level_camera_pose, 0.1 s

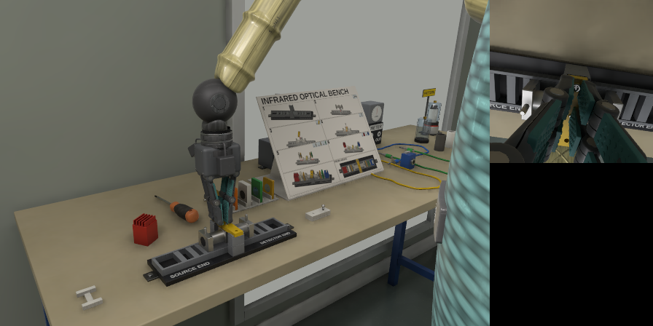R -51 355 734, 3 100 -6, 89 0 46, 8. Camera 433, 0 32 95, 100 0 0
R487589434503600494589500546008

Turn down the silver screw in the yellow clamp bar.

R486588433500600493600500502006
